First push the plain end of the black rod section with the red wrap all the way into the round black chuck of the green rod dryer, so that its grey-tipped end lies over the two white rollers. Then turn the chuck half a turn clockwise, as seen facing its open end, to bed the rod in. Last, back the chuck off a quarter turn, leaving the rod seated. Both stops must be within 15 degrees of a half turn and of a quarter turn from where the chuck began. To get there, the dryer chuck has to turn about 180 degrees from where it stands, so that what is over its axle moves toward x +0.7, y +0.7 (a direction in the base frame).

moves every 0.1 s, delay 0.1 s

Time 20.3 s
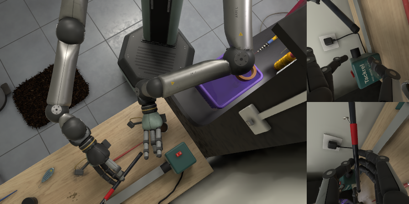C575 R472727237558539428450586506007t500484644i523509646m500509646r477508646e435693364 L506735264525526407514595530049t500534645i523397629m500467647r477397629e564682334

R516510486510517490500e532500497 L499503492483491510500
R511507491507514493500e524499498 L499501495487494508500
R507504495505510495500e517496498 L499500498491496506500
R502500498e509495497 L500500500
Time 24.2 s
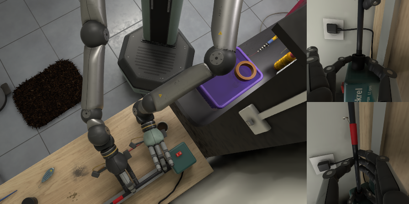C575 R481736231547543422474590534007t500483644i523508646m500508646r477508646e449693364 L511737249535507407496600506027t500525644i523404635m500480645r477404635e554679334

L499497503
R499497504
Lt500471488i500502501r500502501
Li500502501r500502501
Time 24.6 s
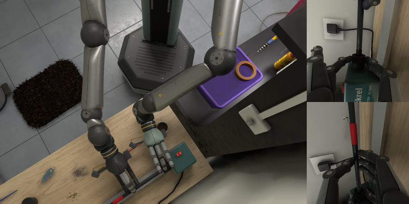C575 R480736231547543422474590534007t500483644i523508646m500508646r477508646e449694364 L511737249535507407496600506027t500525644i523411640m500480645r477411640e554679334

R500497504 Lt500471487i500503502r500503502
Li500504502r500504502
hold
R500498504
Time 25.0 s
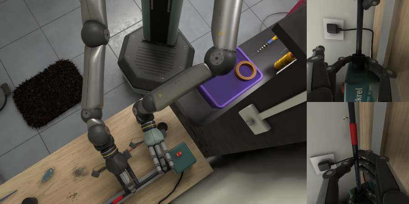C575 R481736231547543422474590534007t500483644i523508646m500508646r477508646e449694364 L511737249535507407496600506027t500525644i523415642m500480645r477415642e554679334

R501498505 L499497503i500502501r500502501
R502497505 Li500503501r500503501
R503497505
R503497505 Li500503501r500503501
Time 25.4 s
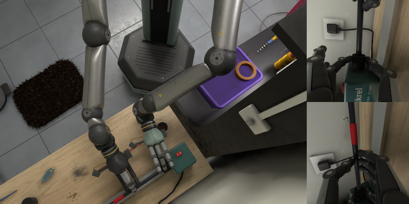C575 R481736231547543422474590534007t500483644i523508646m500508646r477508646e450695365 L511737249535507407496600506027t500525644i523419644m500480645r477419644e554679334

R502498506 Li500503501r500503501
R501498505
hold
hold
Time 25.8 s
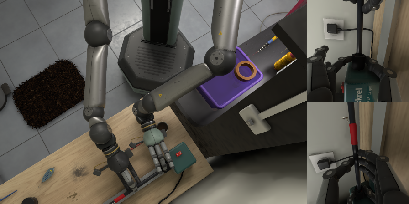C575 R482736232546543422474590534007t500483644i523508646m500508646r477508646e451697366 L511737249535507407496600506027t500525644i523422645m500480645r477422645e554679334

R503498505
R506498507500500499500
R508498508
R508498507
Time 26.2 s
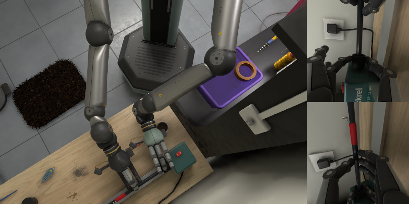C575 R483736233547542422474590534007t500483644i523508646m500508646r477508646e452699367 L511737250535507407496600506027t500525644i523422645m500480645r477422645e554679334

R507499507
R507499507501500499500
R507499508
R507498507
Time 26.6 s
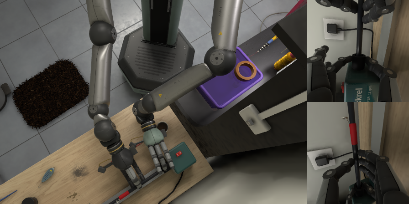C575 R486736235547543423475590535007t500483644i523508646m500508646r477508646e454701369 L511737250535507407496600506027t500525644i523422645m500480645r477422645e554679334

R507498506
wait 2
Rt500519492i500488494m500489495r500488494
Rt500507498i500496499m500496499r500496499
Rt500499500i500501500m500501500r500501500
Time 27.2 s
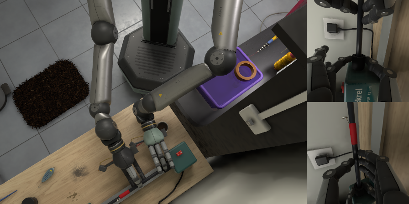C575 R486736236546543422475590535007t500483644i523508646m500508646r477508646e456703370 L511737250536507407496600506027t500525644i523422645m500480645r477422645e554679334

hold
Ri500501500m500501500r500501500
Rt500498500i500502500m500502500r500501500
Rt500496500i500504500m500504500r500503500 L499497501
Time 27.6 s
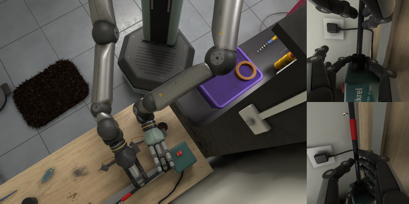C575 R489736236547543423475590535009t500482644i523509646m500510646r477510646e456703370 L511737250535507407496600506027t500525644i523422645m500480645r477422645e554679334

Rt500493500i500509500m500509500r500509500
Rt500492500i500512500m500512500r500512500
hold
Rt500497500
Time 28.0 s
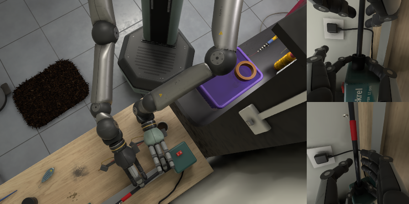C575 R488736236547543423475590535022t500477644i523517646m500517646r477517646e456703370 L511737250535507407496600506027t500525644i523422645m500480645r477422645e554679334

Rt500500501
hold
L498497501
Rt500501500
hold
R499498503t500500499i500502500m500501500r500502500
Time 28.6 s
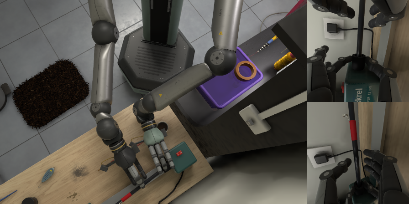C575 R488736236547543423475590535030t500475645i523522646m500523646r477523646e456703370 L511737250535507407496600506027t500525644i523422645m500480645r477422645e554679334

R494496505
R489493509t500498500m500502500r500502500 L499497501500500500500
R482489513t500497500i500503500m500503500r500503500 L499496501504500503500
R477487517r500502500 L499496501509500506500
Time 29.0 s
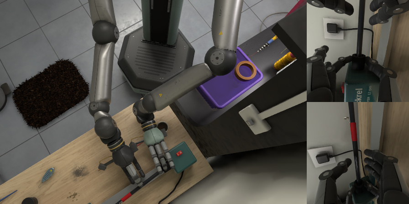C575 R486735238547543423475590535031t500475645i523524646m500524646r477524646e456705372 L511737250535507407496600506027t500525644i523422645m500480645r477422645e554679334

R473486519t500495500i500505500m500505500r500504500 L499496501515500509500
R470486520t500498500i500502500m500502500r500502500 L499495501519500513500
R466485521t500495500i500504500m500504500r500504500e488510508 L499495500522500515500
R463486523t500498500i500502500m500502500r500502500 L500495500522500514500
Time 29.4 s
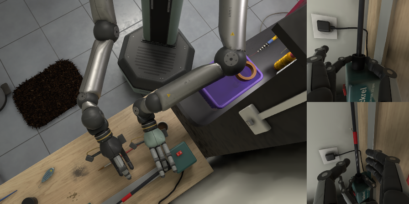C575 R472729247547543423475590535039t500471645i523528646m500528646r477528647e454713379 L511736250532536412480593531027t500525644i523422645m500480645r477422645e567683335

R461486523t500495500i500505500m500505500r500505500 L500495500522500514500
R462486522t500498500i500502500m500502500r500502500e499500500 L500495499522500515500
R470488518t500495500i500504500m500504500r500504500e505496496 L501496499521500515500
R480491513t500493500i500506500m500506500r500506500e504495495 L501496499522500514500
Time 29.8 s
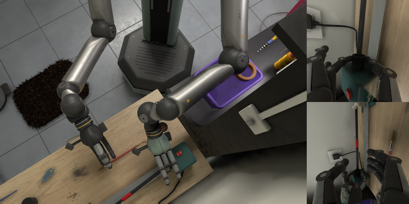C575 R458724255547543423475590535046t500467645i523532646m500532646r477532647e452715381 L511735249522565427464575556027t500525644i523422645m500480645r477422645e568691338

R489494507m500506500r500506500e500496496 L501497499522500514500
L501498500522500514500
L501498500522500514500
L501498500522500514500
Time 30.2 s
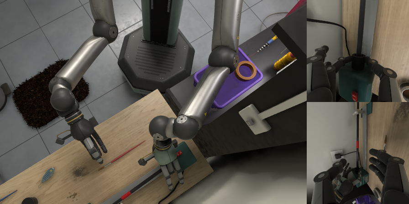C575 R452722259547543423475590535058t500461645i523537646m500537646r477537647e454714380 L511735249506588453451543576027t500525644i523422645m500480645r477422645e559689337

L500499501517500511500
L500500501500500500500t500479492m500532485
Lt500493498m500512497
Lt500501500m500501500
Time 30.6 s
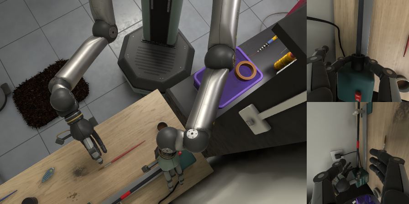C575 R452722259547543423475590535059t500461645i523537646m500538646r477538647e454714380 L511735248498594466448528581027t500523644i523422645m500479646r477422645e555682335

Lm500500499
Lt500501500
Lm500500499
Lt500502500m500498500
